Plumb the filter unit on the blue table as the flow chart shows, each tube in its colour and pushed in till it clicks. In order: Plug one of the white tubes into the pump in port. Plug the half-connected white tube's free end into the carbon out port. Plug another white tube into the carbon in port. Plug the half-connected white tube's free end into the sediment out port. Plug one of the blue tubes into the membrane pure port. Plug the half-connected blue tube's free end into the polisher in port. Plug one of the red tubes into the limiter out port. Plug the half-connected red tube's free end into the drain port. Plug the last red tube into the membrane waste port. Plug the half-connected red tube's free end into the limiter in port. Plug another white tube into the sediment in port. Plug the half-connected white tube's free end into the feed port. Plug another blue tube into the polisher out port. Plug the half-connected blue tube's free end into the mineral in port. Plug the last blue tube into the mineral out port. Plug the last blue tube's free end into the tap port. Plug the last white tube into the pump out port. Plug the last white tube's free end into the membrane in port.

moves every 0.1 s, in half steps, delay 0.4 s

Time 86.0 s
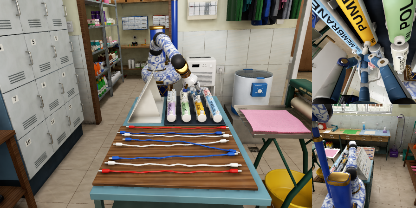C522 R556607558550582529449500586000t500492648i505503647m492507648e504533615

R499518498
R500520500
R500522500
R500524500
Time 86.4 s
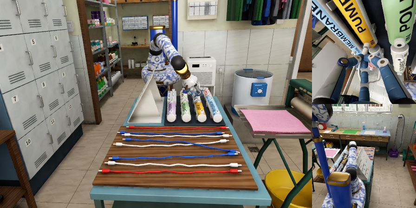C522 R556609558550582529449500586000t500492648i505503647m492507648e504534615

R500524500
R502500499500500500500
R502500499
hold
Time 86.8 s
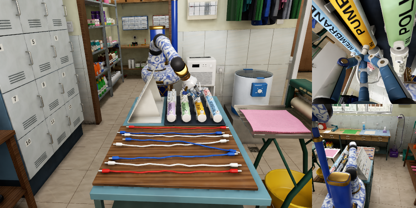C522 R555611558550582529449501586000t500493647i504504647m491505649e504536614

hold
hold
hold
R503504501
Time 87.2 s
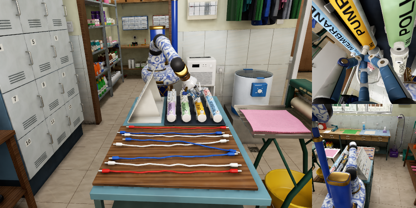C522 R555611558550581529449501586000t500494647i504504647m491505648e504536614

R503506501t500503498i497497497m507496495
Rt500494499i506502499m498501497
R501504502501500502500t500487499i513506499m492505498
Rt500486500i513506500m491505499
Rt500490500m490504500
R500500500m495502501
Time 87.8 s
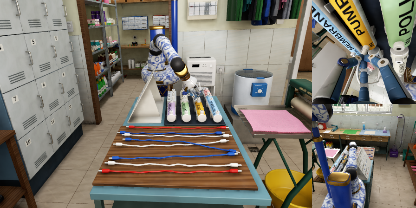C522 R555611558550581529449501586000t500493647i505505647m491506648e504536614

Rt500499500m499500500
R497496499
R491486496
R480468489
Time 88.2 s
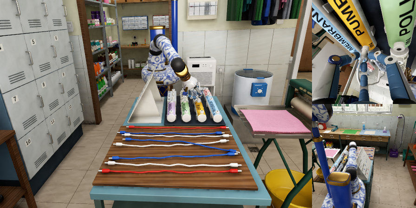C522 R555611558549582530449500586023t500480646i517510646m483510646e504536614

R471456498497496499500
R465448532493482500500
R463450572489466502500
R463458603487456501500
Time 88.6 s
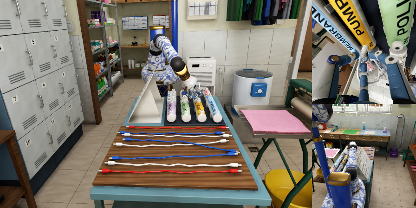C522 R554610557549582530449500586026t500479646i518511646m482510646e504536614

R464464621485450502500
R465466627485448502500
R468466628485446502500e481404578
R467468630485444502500e485412585
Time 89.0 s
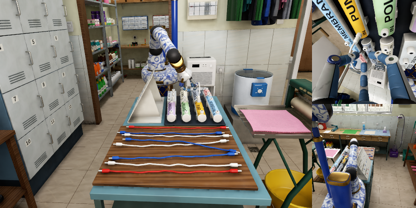C522 R547600567545584532436505576026t500479646i518511646m482510646e499523619

R469470629485444502500e492420590
R473476629483440503500e500428595
R483486621481436504500t500497500i503501500m497502500
R492498613480432502500
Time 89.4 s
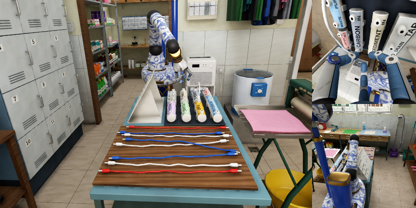C522 R540593593532588535413513547026t500479646i518511646m482510646e494499634

R503510605479428503500i502501500
R513522590479428503500
R519530577479428503500
R525536567479430500500
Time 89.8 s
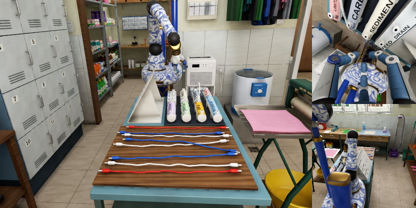C522 R535589616518593533402515511027t500478646i519511646m481511646e494484654

R529542562479430500500
R532546555478430501500
R536548546478432501500
R543554535477432500500
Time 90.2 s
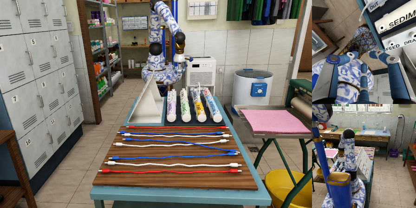C522 R537595636500598521412510453032t500476646i521512646m479512646e499478668

R551560519478434499500
R560568500481436499500
R560566484483446498500e577540453
R548552479486462499500e562534468
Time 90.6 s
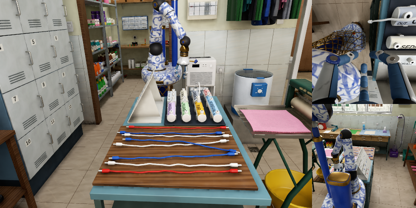C522 R544605647492600503446498416032t500476646i521512646m479512646e505477671

R530532485490476499500
R514514492
hold
hold
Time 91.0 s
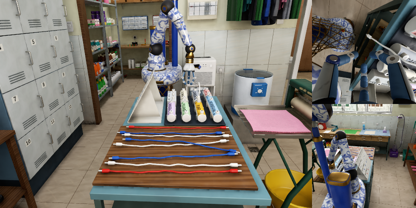C522 R556618645495599487487486402032t500476646i521512646m479512646e519484661

hold
hold
hold
R499498498
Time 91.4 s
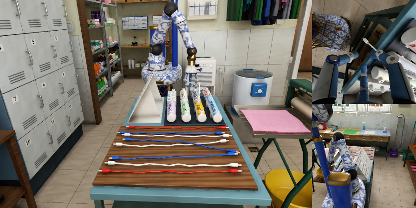C522 R558621644496599484494483402032t500476646i521512646m479512646e524487659

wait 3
R502518496497498499500
R505540493496498500500
R508566490494498501500
R512582488494498501500
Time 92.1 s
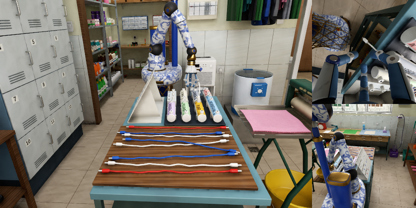C522 R558621644496599483493483402032t500476646i521512646m479512646e524487659

R509584488496498500500
R504576486e567560488
R499566487497500499500e547556482
R497558488t500502500i498499500m502499500
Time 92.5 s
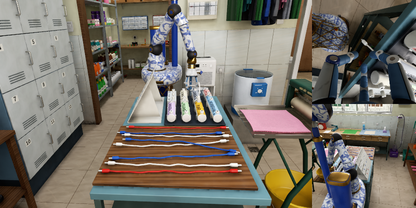C522 R559629642496598481494481402032t500476646i521512646m479512646e532492658

R499544491t500504500i496498500m504498500
R500530493
R500514496t500504500i496498500m504498500
Rt500504500i496498500m504498500
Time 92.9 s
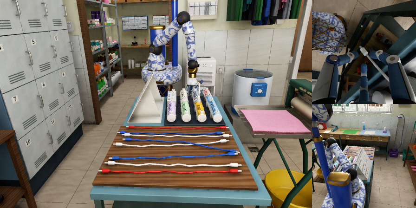C522 R560645639495598479495479402032t500476646i521512646m479512646e546505654

Rt500504500i496498500m504498500
Rt500504500i496498500m504497500
Rt500504500i496497500m504497500
R500500500t500504500i496497500m504497500
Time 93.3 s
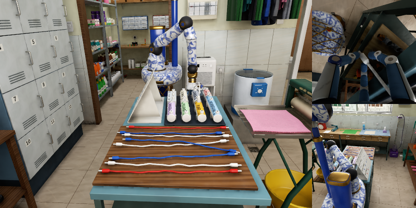C522 R560653638495598479495478403024t500480646i517510646m482510646e549511650

Rt500501500i498499499m502499499
Rt500508495i487493492m513493492
Rt500517490i477488484m523487484
Rt500521487i472485479m528485479
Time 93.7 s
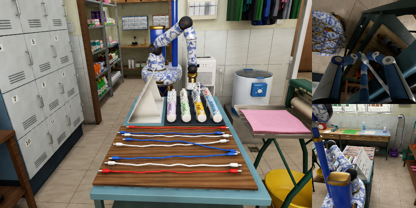C522 R560653638496598478495478403015t500484646i513508647m486508647e549511650

hold
Rt500519489
hold
Rt500518489
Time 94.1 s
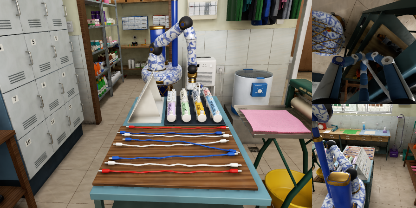C522 R560653638496598478495478403011t500487646i512506646m488506646e549511650

R501492502
R501476506
R501450513
R501422518499498498500
R503396517501496497500
R503376510501494497500
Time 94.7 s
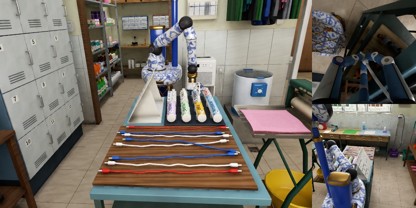C522 R560652638496598479495478403009t500488645i511506646m488506646e549511651

R504366502500492496500i473487480
R504362495500490496500
R506364483500486496500
R506370462496484498500
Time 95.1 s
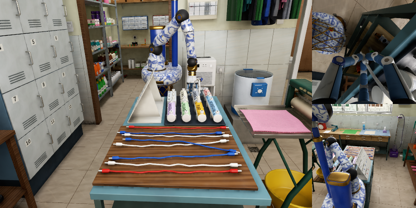C522 R561637641497598478496478403009t500488645i511506646m488506646e541497659

R501398434492482498500m528487479
R491440406486480499500
R481492400483482498500
R478540427486490499500
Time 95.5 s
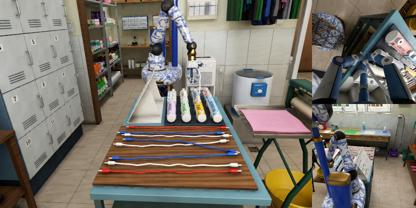C522 R562608640503597477503477403009t500488645i511506645m488506646e516480669

R480560461491496501500
R489552485
R495532496
Rt500518490i472488480
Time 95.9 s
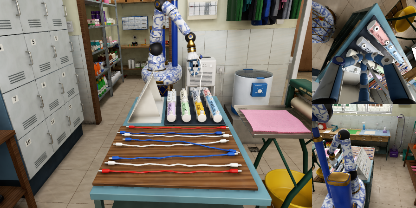C522 R561595623508595469515469406009t500488645i511506645m488506646e508477673

hold
hold
hold
hold
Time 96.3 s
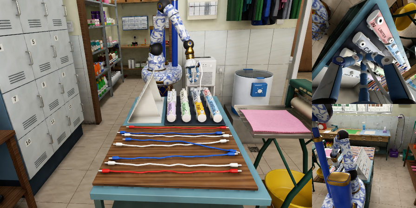C522 R558605618508594466517465408009t500488645i511506645m488506646e513481666

R501500502
hold
hold
hold
R510508501497500499500
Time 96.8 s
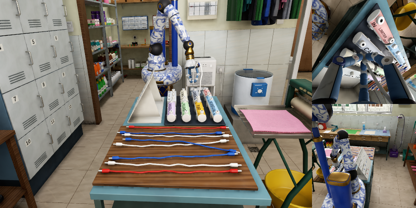C522 R558606618508594466517465408009t500488645i511506646m488506646e513481666

R520516502496500500500
R523520503494500501500
R520518502493500500500i472488480m529488480
R512514500
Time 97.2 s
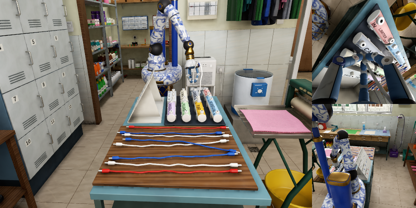C522 R558606618508594466517465408009t500488645i511506646m488506646e513481666

R502510496
R497510490498500501500e504506486
R495510491
R498510497
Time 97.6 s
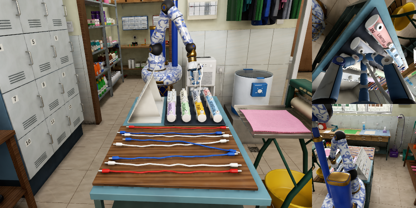C522 R562610618508592462517461409009t500488645i511506646m488507646e519483664

R501508502
R500506500
hold
hold
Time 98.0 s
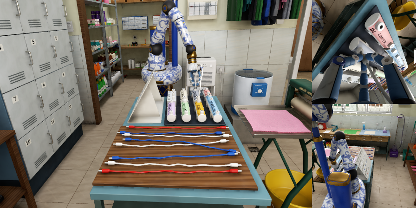C522 R562612617508592461517460410009t500489645i511506646m488507646e521484662

hold
R500508500
R500512500t500516491i471489480m529487479
R499514498
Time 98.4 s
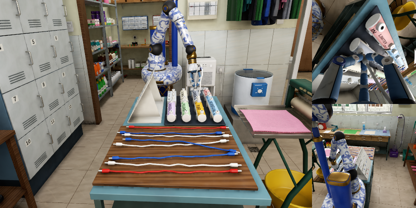C522 R562613617508592461517460410009t500489645i511507646m488507646e522485662

R499514498
R499518498
R501520497
R501522497t500517489i474484480m526484480
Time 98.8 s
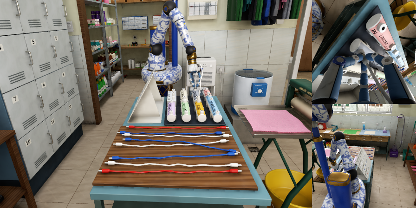C522 R562614617508592461517460410009t500489645i511507646m488507646e522485661

R500500500500500500500
R501500497
hold
R499502498
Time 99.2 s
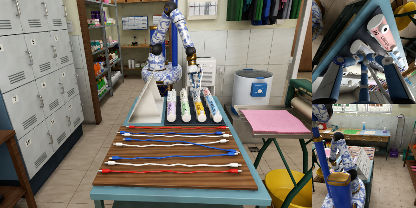C522 R562616617508592461517460410009t500490644i511508645m489508646e524486660

hold
hold
Ri475486482m525486482
Rt500508496i487493493m513493493
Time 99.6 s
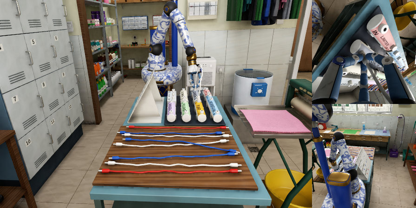C522 R562615617508592461517460410009t500489644i511506645m488507645e524486661

R499504498503500501500t500499500i499500500m501500500
Ri501500500m499500500
Rt500499500i501501500m499500500
Rt500498500i501501499m499501499
Rt500497500i502501499m498502499
Rt500496500i502501500m497502500
Ri502501500m498501500
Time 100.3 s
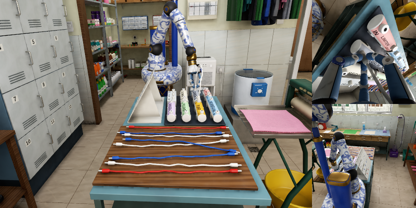C522 R562615617508592462517461410011t500488645i513507646m487507646e523486660

R500496500m498501501
R499492503t500498501i502501501
R497478511t500497502i502501501m498501501
R495458519i502501501
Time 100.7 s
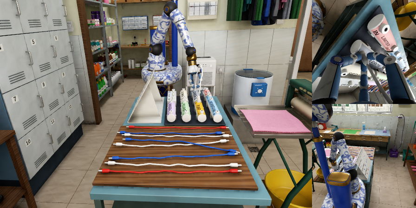C522 R562616617508592462517461410017t500485645i515508645m485509645e524486660

R492432535t500498501
R490412550i501501500
R487396561500500500500t500499500
R487384565
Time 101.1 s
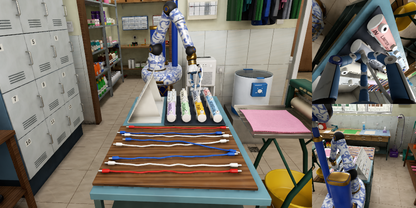C522 R562614618508592462517461410022t500482645i517509646m483510646e522485662

R488378555
R492372542
R483376510500506500500t500502499i498499499m502499499
R466386474498514497500t500508497i490494496m510494496
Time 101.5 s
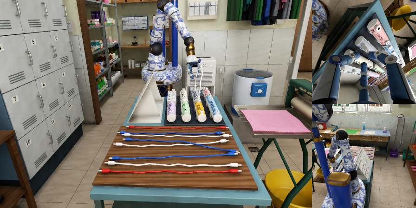C522 R560596627509592461517460410025t500480646i518510646m482510646e510476678

R446410435495524491500t500501499i498499499m502499499
R430438409493532488500t500507498i491495496m509495496
R421462393492534486500t500496502i504502502m497502502
R418474388490536487500t500503500i496498499m504498499
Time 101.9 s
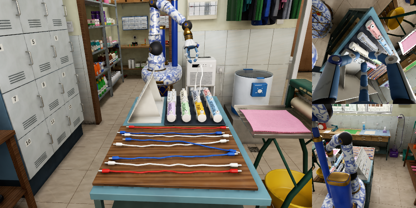C522 R558573636509591461517460410025t500479646i518511646m482510646e496473704

R417476389489536485500t500496502i505503503m494503503
R414478393489536485500t500498501
R408480394487538486500
R404482399488538488500
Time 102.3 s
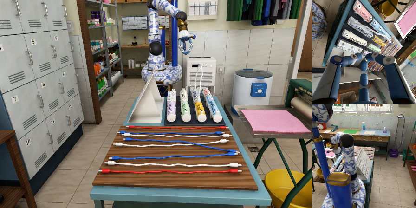C522 R544556619508589455494456411010t500485645i511506644m490506644e493474708

R396482405488536488500
R387484413489536485500
R382488425489534485500
R376490431488534488500
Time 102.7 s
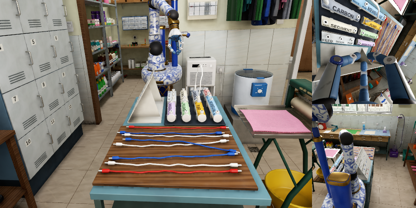C522 R526552596505585448467452419020t500482646i515509646m485509646e495473701

R372494440489534490500
R369496449491532489500
R364498457490532487500
R360500463489530490500
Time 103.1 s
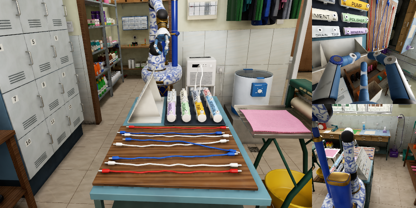C522 R504548578500582442443452433021t500482646i516509646m484509646e496473692

R361500465489530490500
R365500468491528489500
R364500469491528489500
R365500470492528491500
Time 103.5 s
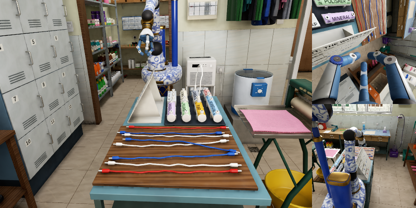C522 R478547567493578438426455451021t500482646i516509646m484509646e494474683

R366500469492530491500
R368502468491530489500
R387502473492524491500
R417500481494518494500
